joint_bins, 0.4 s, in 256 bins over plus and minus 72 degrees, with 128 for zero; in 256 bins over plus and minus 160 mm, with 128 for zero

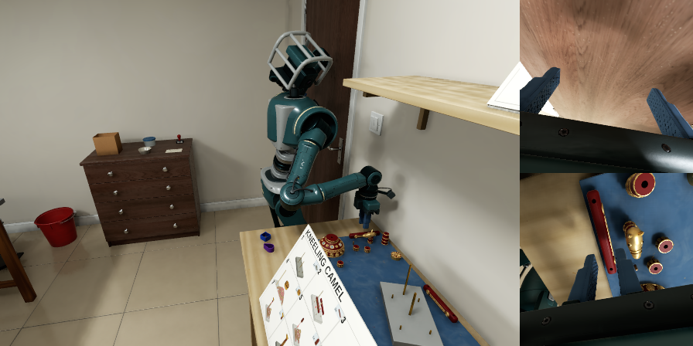R joints -45 35 42 134 -127 102 4, 184 -432 79, 1 0 -100, -7 -100 0, 24. L joints 142 -7 64 139 79 103 -128, 214 455 460, 82 16 -55, 17 -98 -3, 110. Torso joints 462. Base. Camera -394 -1270 733, 17 89 -41, 98 -20 -3

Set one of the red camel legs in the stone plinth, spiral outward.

126 124 121 124 121 120 125 55 128 128 128 128 128 128 128 255 128 128 128 128
